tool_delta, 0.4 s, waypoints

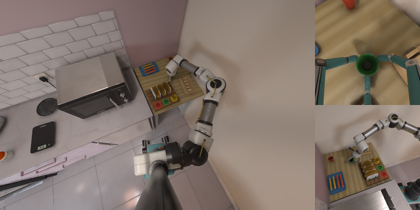R 146 898 710, 13 89 44, 70 23 -68, 52, tips 0 -33 199, 28 16 199, -28 16 199. Base. Camera 1814, 0 92 38, 100 0 0

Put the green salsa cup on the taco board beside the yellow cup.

R502499496500500500482t500506499i492495498m508496498
